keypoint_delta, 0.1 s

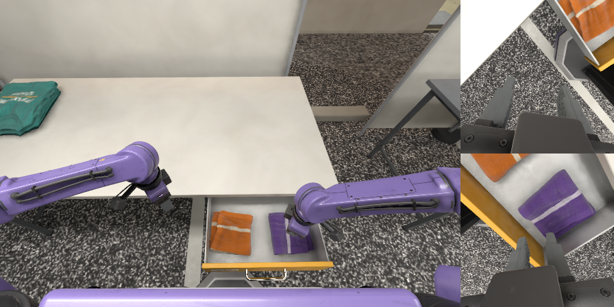R 202 662 182, 0 100 0, 47 -1 88, 26. L -208 583 245, 0 100 0, 63 0 -78, 60. Base. Head 0 54. Camera 1528, 0 81 58, 100 0 0

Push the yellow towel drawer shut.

R466522486505500502493500498 L500500500 B500500500 E500500
